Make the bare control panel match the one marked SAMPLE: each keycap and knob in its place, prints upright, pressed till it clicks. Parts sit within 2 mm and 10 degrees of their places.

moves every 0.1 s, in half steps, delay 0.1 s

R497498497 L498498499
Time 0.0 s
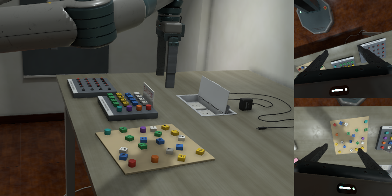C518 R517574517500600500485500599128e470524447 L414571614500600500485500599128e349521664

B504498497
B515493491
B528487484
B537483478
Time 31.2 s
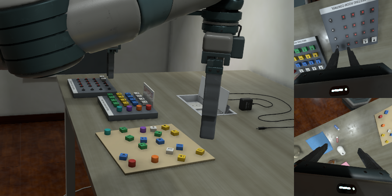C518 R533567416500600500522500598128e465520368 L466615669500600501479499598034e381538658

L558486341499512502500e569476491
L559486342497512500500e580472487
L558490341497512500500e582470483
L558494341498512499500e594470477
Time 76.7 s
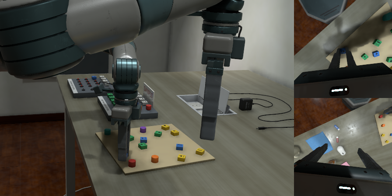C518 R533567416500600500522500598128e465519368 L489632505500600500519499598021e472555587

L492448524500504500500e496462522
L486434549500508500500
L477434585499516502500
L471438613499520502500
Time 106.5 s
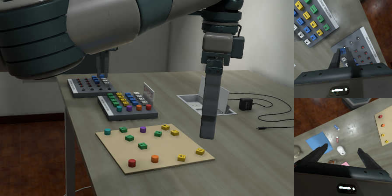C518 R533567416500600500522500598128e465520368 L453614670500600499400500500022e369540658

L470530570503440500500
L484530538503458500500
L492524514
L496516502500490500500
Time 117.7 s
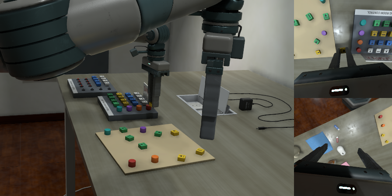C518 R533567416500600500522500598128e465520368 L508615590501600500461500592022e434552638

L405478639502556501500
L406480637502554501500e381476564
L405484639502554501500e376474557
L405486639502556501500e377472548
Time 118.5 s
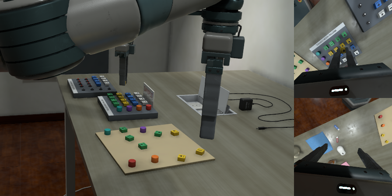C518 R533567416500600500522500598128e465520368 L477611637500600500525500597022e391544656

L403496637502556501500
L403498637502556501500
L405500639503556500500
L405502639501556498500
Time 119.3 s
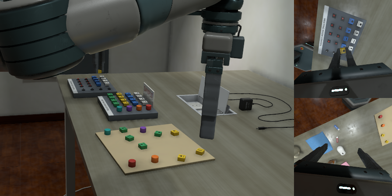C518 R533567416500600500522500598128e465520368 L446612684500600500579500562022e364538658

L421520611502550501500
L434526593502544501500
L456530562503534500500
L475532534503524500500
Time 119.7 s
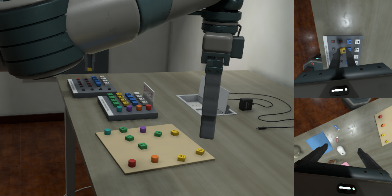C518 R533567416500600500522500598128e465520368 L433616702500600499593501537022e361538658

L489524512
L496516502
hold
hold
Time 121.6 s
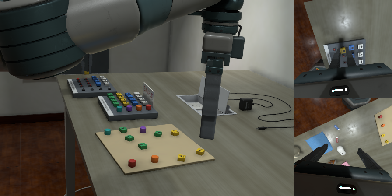C518 R533567416500600500522500598128e465520368 L431622704500600500595500530022e362538658

L497524498
L498514499
hold
L498502499
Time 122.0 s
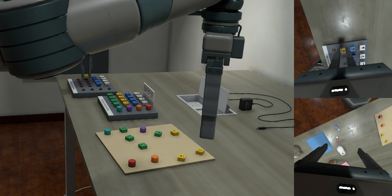C518 R533567416500600500522500598128e465520368 L431626704500600500595500530022e362538658

L500500497500500500510
L500498497500500500507
hold
hold
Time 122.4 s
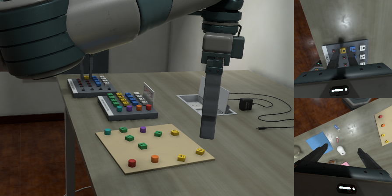C518 R533567416500600500522500598128e465520368 L431626704500600500595500530029e362538658

L498494499
L498482499
L498470499
L497472500
L497480500
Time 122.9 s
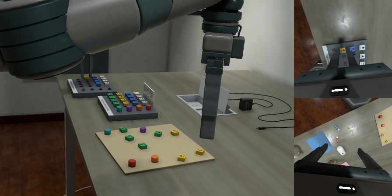C518 R533567416500600500522500598128e465520368 L431624704500600500595500530029e362538658

hold
hold
hold
L497496498500500500481
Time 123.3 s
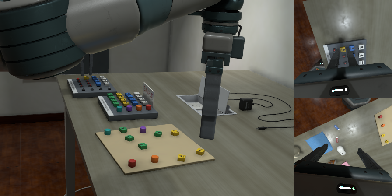C518 R533567416500600500522500598128e465520368 L431622704500600500595500530029e362538658

hold
hold
L498498499
L498502499
L498508499
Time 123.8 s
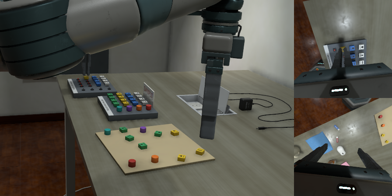C518 R533567416500600500522500598128e465520368 L431622704500600500595500530009e362538658

L498514499
L498516499
L500516497
L500518497
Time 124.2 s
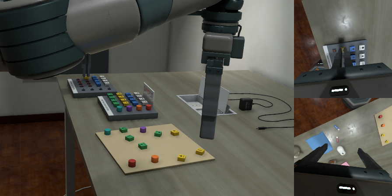C518 R533567416500600500522500598128e465520368 L431624705500600500595500530009e362538658

L498520499
L498520499
hold
hold
hold
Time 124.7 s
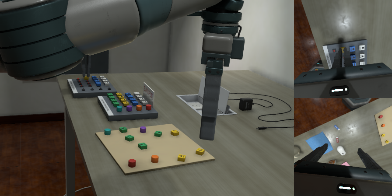C518 R533567416500600500522500598128e465520369 L431624704500600501595500530009e362538658

L500500497e499508502
L503482490
L515468466500492500500
L529456437500480500525
L543454405501466498500
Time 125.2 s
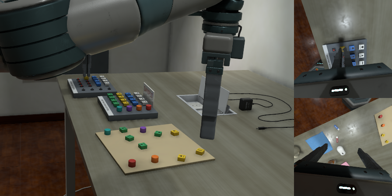C518 R533567417500600500522500598128e465520369 L433622702500600500595500532010e361538658

L557462383500456500500
L566472367498450499500
L572480359498448499500
L574482353498448499500
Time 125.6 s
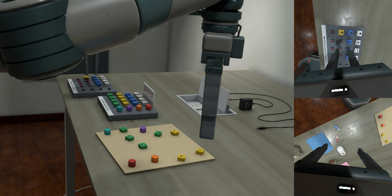C518 R533567416500600500522500598128e465520369 L442616683500600501584499555034e362538658

L573484350498448499500
L573486350497446500500
L573488350497446500500
L572490352497446500500e590522499
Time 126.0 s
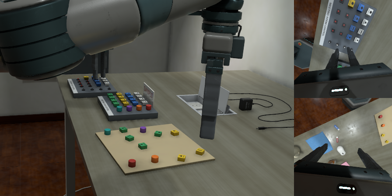C518 R533567416500600500522500598128e465520369 L455614658500600501563499578034e371541658

L575492351498446499500e600520497
L573492350498446499500e609518491
L573494350500446500500e619520484
L572494352500448500500
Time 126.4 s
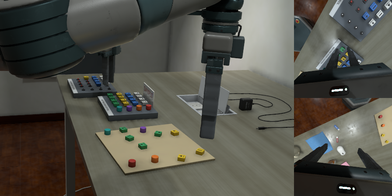C518 R533567416500600500522500598128e465520368 L468613633500600500536499593034e388544657

L572494352500448500500
L572496352498446499500
L573498350498446499500
L573498350498446499500e637516442
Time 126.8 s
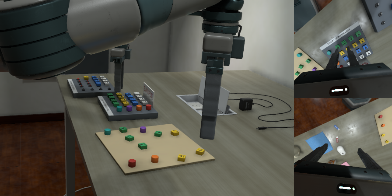C518 R533567416500600500522500598128e465520368 L480612609500600501506499600034e410548651

L573500350498446499500
L572500352498446499500
L572500352498446499500
L572502352498448499500
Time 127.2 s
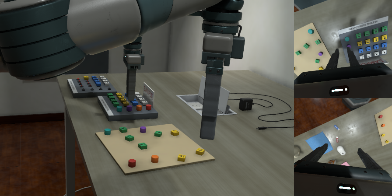C518 R533567416500600500522500598128e465520368 L493613584500600501475499597034e433551639

L572502352498448499500
L572504352498448499500
L572506352500446500500e608512381
L572508352501446498500e602510372
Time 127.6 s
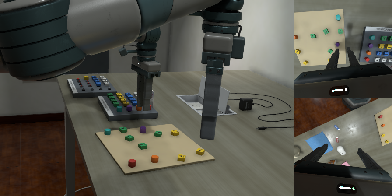C518 R533567416500600500522500598128e465520368 L506614559499600500447500584034e453554621

L574508353500446497500e593508367
L573510355500448497500e583508365
L571512356500448497500
L569516360500448497500
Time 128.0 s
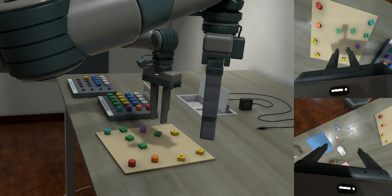C518 R533567416500600500522500598128e465520368 L518615535499600501423499564034e468555598

L567522366500448497500
L558528381500452497500
L548532401500458497500
L532536437500468497500
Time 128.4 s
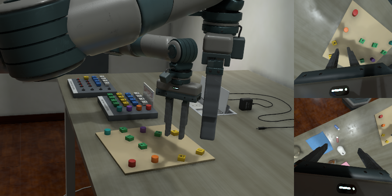C518 R533567416500600500522500598128e465520368 L530620512499600501408499539034e476557575

L518536469500478497500
L506528492
L500518500
L499508502498498499500
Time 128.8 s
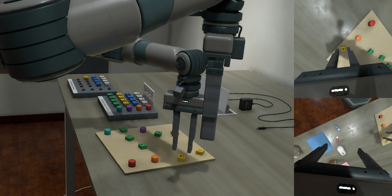C518 R533567416500600500522500598128e465520368 L533625506499600501404499527034e476560569

hold
hold
hold
hold
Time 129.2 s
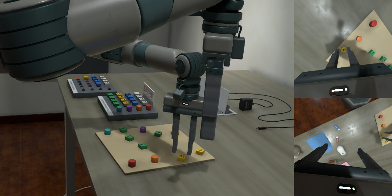C518 R533567416500600500522500598128e465520368 L533626506500600500404500526034e476561569

hold
hold
L498498506
hold
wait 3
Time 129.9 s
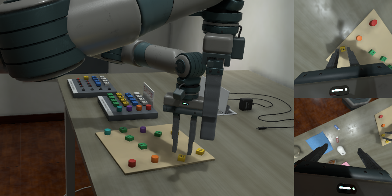C518 R533567416500600500522500598128e465520368 L533626507500600500404500526034e476561570

L498510503
L498522506e497506500
L500530507
L498530506
L498522503
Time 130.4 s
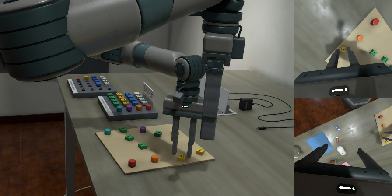C518 R533567416500600500522500598128e465520368 L533630507500600500404500526034e476562570

hold
L499504502
L497500500498500499466
hold
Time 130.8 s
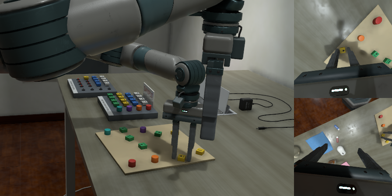C518 R533567416500600500522500598128e465520368 L533632507500600500404500526034e476563570

hold
hold
L499494502
L499482502
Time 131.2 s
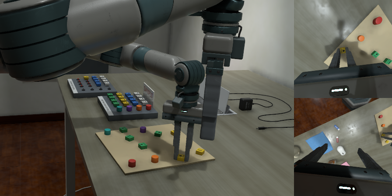C518 R533567416500600500522500598128e465520368 L533632507500600500404500526021e475563571

L496466505500502500500
L488446523500510500500
L474434545500522500500
L457432578500536500500
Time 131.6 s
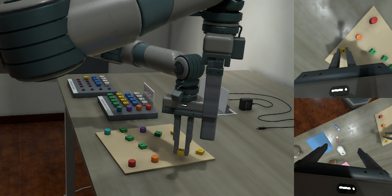C518 R533567416500600500522500598128e465520368 L532625510500600500405500531022e475560575

L443438604502546501500
L433448627502552501500e458474628
L425456641500556503500e445472638
L421464648500556503500
